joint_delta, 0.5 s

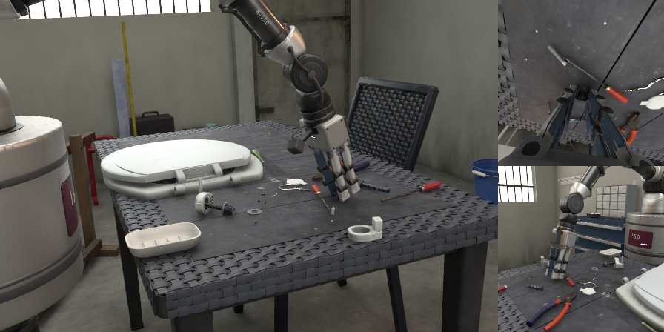R joints 2 65 75 9 20 -18, 690 -14 31, 34 4 -94, -12 99 0, 25. Torso joints 20. Camera 175 -869 356, 33 90 -27, 93 -36 -5

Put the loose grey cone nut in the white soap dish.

R524439578661497400485
